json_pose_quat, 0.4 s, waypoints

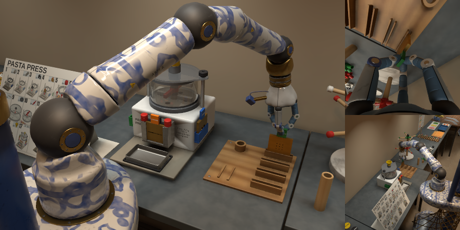R 516 -442 111, -3 -16 -99, 97 -23 0, 2, tips 0 -12 144, 5 6 142, -5 6 142. Base. Camera -419 -327 654, 85 21 -48, 23 -97 -2
{"arm": {"position": [0.516, -0.442, 0.111], "rotation": [0.053, 0.782, 0.618, -0.064], "gripper": 0.002, "thumb": [0.000, -0.012, 0.144], "index": [0.005, 0.006, 0.142], "middle": [-0.005, 0.006, 0.142]}, "base": [0.000, 0.000, 0.000]}

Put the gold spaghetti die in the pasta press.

{"arm": {"position": [0.507, -0.426, 0.151], "gripper": 0.021, "thumb": [0.000, 0.012, 0.129], "index": [-0.020, -0.011, 0.119], "middle": [0.018, -0.011, 0.120]}}
